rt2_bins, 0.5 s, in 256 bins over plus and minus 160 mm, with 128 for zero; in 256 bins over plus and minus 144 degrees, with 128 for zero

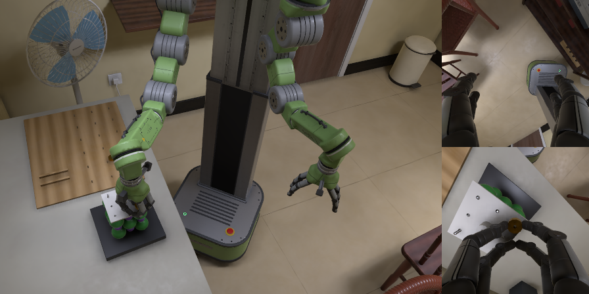R 606 -85 978, 0 0 -100, 5 100 0, 19, tips 18 -18 147, 18 17 147, -18 7 143, -18 -7 143. L 334 411 987, 0 0 -100, 0 -100 0, 126, tips 18 74 147, 18 -74 147, -18 -74 147, -18 74 147. Base. Camera 1144 317 1993, -65 -19 -74, -37 93 8

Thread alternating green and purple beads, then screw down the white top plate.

0 125 121 128 128 128 101 243 128 121 131 128 139 133 128 130 129 128 126 129 128 128 128 128 128 128 0 128 128 128 128 128 128 128 128 128 128 128 128 128 128 128
